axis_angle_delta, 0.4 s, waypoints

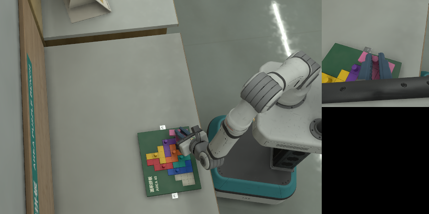R 457 209 82, 52 -62 -59, -76 -65 0, 12. Base. Camera 540 852 1676, 0 -42 -91, -99 -13 6

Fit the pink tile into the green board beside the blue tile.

position: -3.9 13.4 -0.4; rotation: 0.00 0.00 1.00 5.3; gripper: 0.7
base: 0.0 0.0 0.0
